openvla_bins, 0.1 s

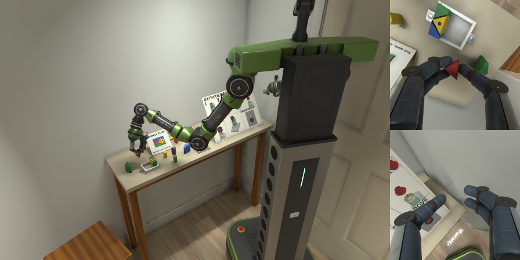R 506 -238 1774, 14 16 98, 99 5 -15, 28, tips 0 -23 145, 12 22 147, -12 22 147. L -309 117 1499, 5 84 53, -57 47 -68, 9, tips 0 13 145, 12 -12 146, -12 -14 146. Base. Camera 1791, -3 -86 -51

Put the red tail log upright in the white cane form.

128 128 128 128 128 128 57 128 128 128 128 128 128 128 128 128 132 131 124 111 151 118 0 128 128 128 128 128 128 128 128 128 128 128 128
